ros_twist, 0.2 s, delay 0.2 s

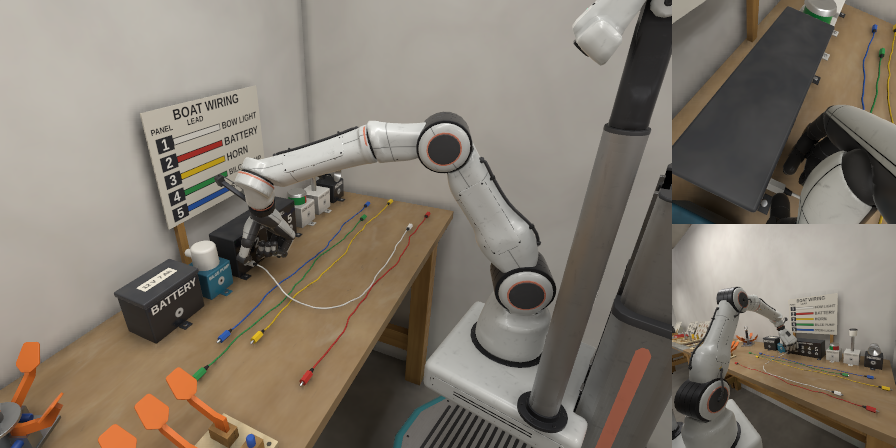R 683 250 860, 19 38 -91, 19 -92 -34, 14, tips 24 42 155, 24 92 157, 8 62 105, -14 57 94, -30 56 84. Base. Camera -109 814 1459, 58 -67 -46, -77 -64 -3

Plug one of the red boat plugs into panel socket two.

twist: {linear: {x: -0.112, y: -0.171, z: 0.076}, angular: {x: -0.05, y: 0.02, z: -0.36}}
gripper: {position: 0.015}
thumb: {thumb_x: 0.000, thumb_y: 0.000, thumb_z: 0.000}
index: {index_x: 0.000, index_y: 0.000, index_z: 0.000}
middle: {middle_x: 0.000, middle_y: 0.000, middle_z: 0.000}
ring: {ring_x: 0.000, ring_y: 0.000, ring_z: 0.000}
little: {little_x: 0.000, little_y: 0.000, little_z: 0.000}
cmd_vel: {linear: {x: 0.000, y: 0.000}, angular: {z: 0.00}}
